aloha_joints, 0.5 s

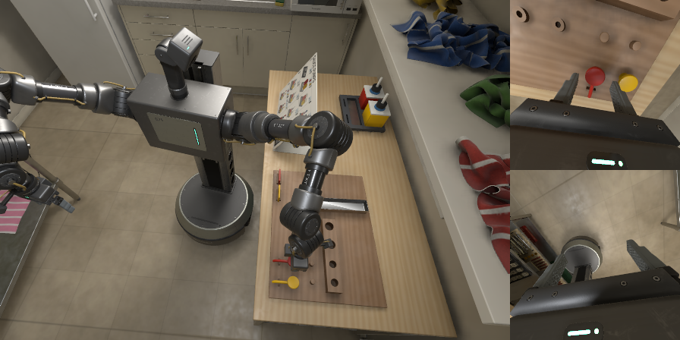R joints 136 33 -128 103 -73 35 152, 512 -300 154, 0 0 -100, 0 -100 0, 110. L joints -30 135 5 101 -50 31 47, 458 537 69, 0 0 -100, 98 18 0, 58. Torso joints 613. Base. Camera 700 440 949, -53 -12 -84, -25 97 2
[-0.515, 2.350, 0.080, 1.765, -0.870, 0.537, 0.818, 0.53, 2.379, 0.576, -2.228, 1.792, -1.274, 0.604, 2.655, 1.00, 0.613, 0.000, 0.000, 0.000]

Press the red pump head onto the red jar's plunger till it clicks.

[-0.549, 2.333, 0.084, 1.766, -0.850, 0.506, 0.822, 0.53, 2.378, 0.574, -2.228, 1.790, -1.274, 0.605, 2.654, 1.00, 0.613, 0.000, 0.000, 0.000]
